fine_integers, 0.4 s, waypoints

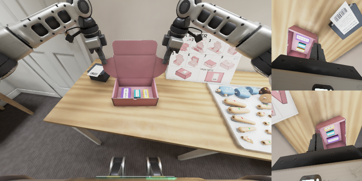R 538 -149 997, 3 14 -99, -99 16 0, 2. L 535 162 998, 3 -13 -99, 98 19 1, 2. Base. Head 0 49. Camera 118 0 1246, 66 0 -75, 0 -100 0
53839,-14945,99668,-19661,23053,1350,193,53476,16215,99818,19259,23444,-1197,194,0,0,0,13,8491

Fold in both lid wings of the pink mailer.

52119,-14187,99565,-13589,26972,1007,0,51837,15161,99711,13180,27085,-893,37,4,1,2,15,8490
